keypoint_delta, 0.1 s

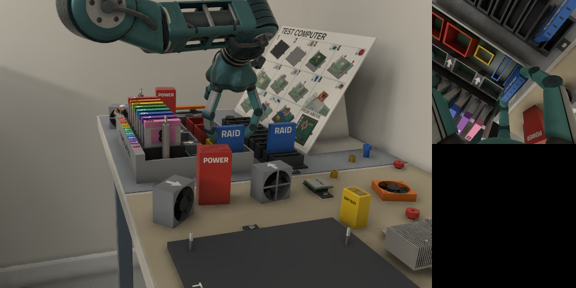R 29 244 852, -5 98 19, 35 20 -92, 115, tips 0 -116 131, 37 21 155, -34 20 154. Base. Camera 331, 1 32 95, 100 -3 0

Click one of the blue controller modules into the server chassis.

R500499500493497517507505483t500500501i514508500m483510499 B500500500
